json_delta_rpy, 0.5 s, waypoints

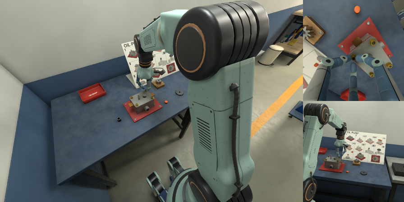R 475 -73 109, 1 0 -100, -33 94 0, 13, tips 0 -15 146, 13 8 146, -12 6 145. Camera 47 168 554, 55 -36 -76, -55 -84 0

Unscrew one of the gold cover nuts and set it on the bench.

{"arm": {"position": {"x": 0.0, "y": 0.0, "z": 6.0}, "rotation": {"roll": 0.2, "pitch": 0.5, "yaw": -68.0}, "grip": 0.13, "thumb": {"thumb_x": 0.0, "thumb_y": -1.3, "thumb_z": 1.0}, "index": {"index_x": 2.4, "index_y": 0.7, "index_z": 0.8}, "middle": {"middle_x": -3.1, "middle_y": 1.7, "middle_z": 1.9}}}
